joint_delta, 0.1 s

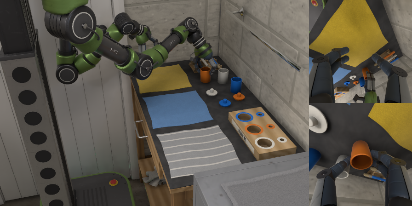R joints -37 41 63 -41 -92 -89, 659 124 860, 20 14 -97, -57 82 0, 39, tips 0 -27 145, 12 30 147, -12 27 146. L joints -4 -15 147 -28 -81 -140, 428 253 919, 34 0 -94, 72 64 26, 54, tips 0 36 146, 12 -35 146, -12 -35 146. Torso joints 543. Base. Camera 112 -1330 1649, 17 83 -53, 97 -22 -5

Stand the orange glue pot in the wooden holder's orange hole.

R516494576501457444485t500516496i500487497m500488497 L499500500499500500500t500500499i500500500m500500500 B500500500
